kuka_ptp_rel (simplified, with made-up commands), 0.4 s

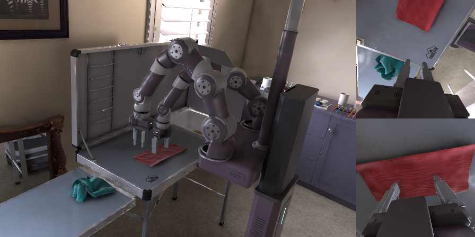R joints -25 50 17 86 0 28 -153, 457 -7 821, -1 -1 -100, 3 100 -1, 86. L joints 3 22 18 109 0 31 -81, 416 210 942, -1 0 -100, -98 -21 1, 28. Torso joints 713. Base. Camera -389 1166 1580, 51 -78 -37, -81 -58 11

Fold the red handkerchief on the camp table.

R: PTP_REL {A1 -0.01, A2 1.38, A3 0.31, A4 -0.93, A5 0.16, A6 -0.83, A7 0.02}
